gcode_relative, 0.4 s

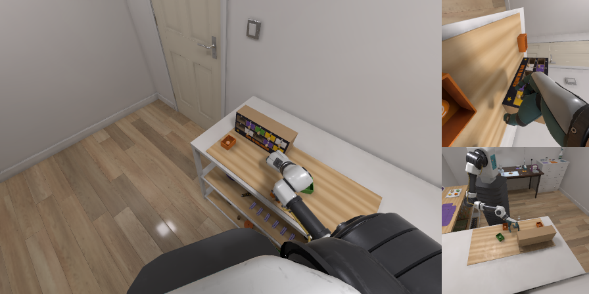R 396 -419 70, 33 -61 -72, 87 50 -2, 43, tips 15 7 124, 15 86 126, 7 44 74, -10 41 66, -21 39 59. Base. Camera 63 -29 745, 59 -19 -78, -31 -95 0

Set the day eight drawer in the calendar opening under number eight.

G91 G1 X-86.7 Y52.5 Z0.3 A1.2 B0.7 C-3.6 S43.0
